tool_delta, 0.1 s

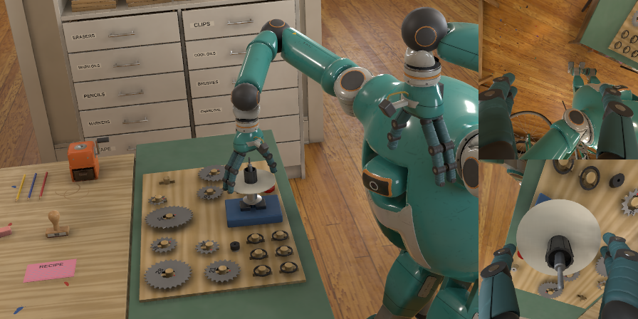R -39 964 1699, -1 100 -1, -81 -1 -59, 126, tips 0 -76 144, 12 76 145, -12 76 146. L 269 622 1127, 0 100 0, -42 0 91, 126, tips 0 75 145, 12 -74 147, -12 -74 147. Base. Camera 1092, -3 47 88, 100 7 0

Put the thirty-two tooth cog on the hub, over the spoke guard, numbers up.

R500500467500500502500t500500500i500500500m500500500 L500500500 B500500500
